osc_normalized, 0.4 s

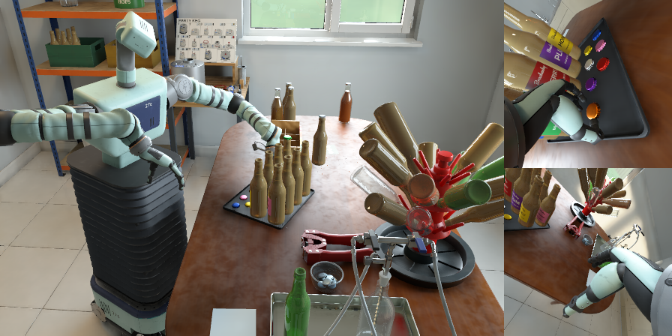R 469 -242 278, 0 0 -100, 94 34 1, 81, tips 13 -10 103, 18 89 104, 3 90 105. L 499 304 9, 12 7 -99, -49 87 0, 23, tips 13 -15 90, 13 -64 91, 5 -36 62. Base. Camera 1241 -951 899, -49 72 -49, 83 56 0

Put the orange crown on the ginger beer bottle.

[0.000, 0.000, 0.000, 0.000, 0.000, 0.000, -1.00, 0.000, 0.000, 0.000, 0.000, 0.000, 0.000, 0.000, 0.000, 0.000, 0.000, -0.002, -0.034, 0.000, 0.000, 0.000, 0.42, 0.000, 0.000, 0.000, 0.000, 0.000, 0.000, 0.000, 0.000, 0.000, 0.000, 0.000, 0.000]
